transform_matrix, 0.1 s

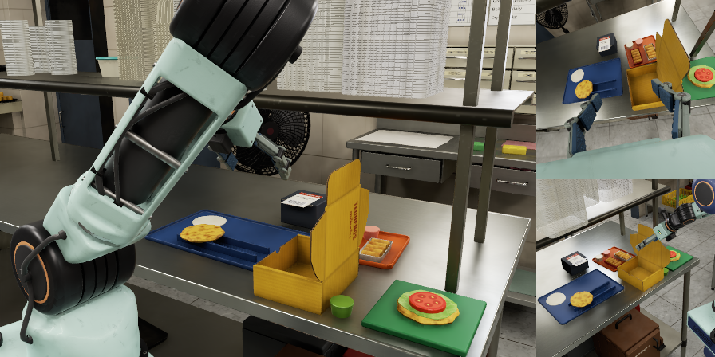R 443 156 291, 66 29 -69, 36 -93 -5, 106. Base. Camera -155 -561 532, 63 72 -27, 75 -66 -1
matrix: 0.661 0.360 0.659 0.443 0.220 -0.932 0.288 0.156 0.718 -0.045 -0.695 0.291; gripper: 0.106
base: 0.000 0.000 0.000

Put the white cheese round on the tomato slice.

matrix: 0.635 0.412 0.654 0.457 0.262 -0.911 0.320 0.204 0.727 -0.032 -0.686 0.272; gripper: 0.109
